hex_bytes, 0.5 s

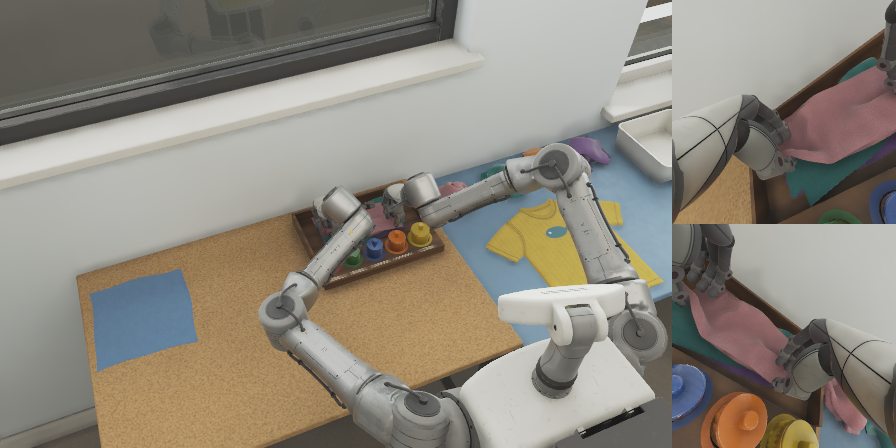R 145 1286 1224, 0 100 0, -37 0 93, 19, tips 16 33 134, 25 68 135, 6 68 135, -11 68 131. L -33 1288 1192, 0 100 0, 38 1 -93, 28, tips 15 -29 134, 25 -73 135, 6 -72 135, -12 -73 132. Base. Camera 1338, -1 73 68, 100 2 0

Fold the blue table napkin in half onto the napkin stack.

7FE7B07ED800800800D278008008008008008008008008008008008008058977FC800800800BB5800800800800800800800800800800800800800800800
